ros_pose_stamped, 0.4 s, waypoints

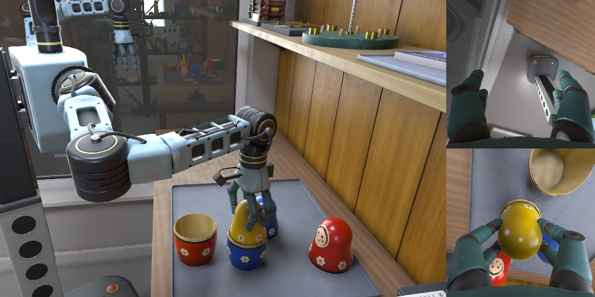R 319 -530 135, 0 0 -100, 16 99 0, 51, tips 19 -34 130, 19 33 131, -19 32 131, -19 -34 131. L 363 326 337, 0 0 -100, 0 -100 0, 112, tips 19 66 131, 19 -66 131, -19 -66 131, -19 66 131. Base. Camera -102 -1002 588, 53 74 -41, 82 -58 2
right_pose: {position: {x: 0.3195, y: -0.5296, z: 0.1347}, orientation: {x: -0.078, y: -0.997, z: 0.000, w: 0.001}}
right_gripper: {position: 0.0506}
right_thumb: {thumb_x: 0.0192, thumb_y: -0.0342, thumb_z: 0.1304}
right_index: {index_x: 0.0186, index_y: 0.0326, index_z: 0.1310}
right_middle: {middle_x: -0.0186, middle_y: 0.0318, middle_z: 0.1307}
right_ring: {ring_x: -0.0186, ring_y: -0.0338, ring_z: 0.1305}
left_pose: {position: {x: 0.3633, y: 0.3255, z: 0.3367}, orientation: {x: -1.000, y: 0.000, z: 0.001, w: 0.000}}
left_gripper: {position: 0.1117}
left_thumb: {thumb_x: 0.0186, thumb_y: 0.0661, thumb_z: 0.1311}
left_index: {index_x: 0.0186, index_y: -0.0661, index_z: 0.1310}
left_middle: {middle_x: -0.0186, middle_y: -0.0662, middle_z: 0.1310}
left_ring: {ring_x: -0.0186, ring_y: 0.0661, ring_z: 0.1310}
base: {forward: 0.0000, left: 0.0000, turn_left: 0.000}

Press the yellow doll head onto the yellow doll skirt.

right_pose: {position: {x: 0.3178, y: -0.5284, z: 0.1267}, orientation: {x: -0.072, y: -0.997, z: 0.000, w: -0.001}}
right_gripper: {position: 0.0359}
right_thumb: {thumb_x: 0.0184, thumb_y: -0.0210, thumb_z: 0.1285}
right_index: {index_x: 0.0186, index_y: 0.0116, index_z: 0.1260}
right_middle: {middle_x: -0.0176, middle_y: 0.0114, middle_z: 0.1259}
right_ring: {ring_x: -0.0176, ring_y: -0.0121, ring_z: 0.1258}
left_pose: {position: {x: 0.3631, y: 0.3266, z: 0.3365}, orientation: {x: -1.000, y: 0.000, z: 0.001, w: 0.000}}
base: {forward: 0.0000, left: 0.0004, turn_left: 0.000}
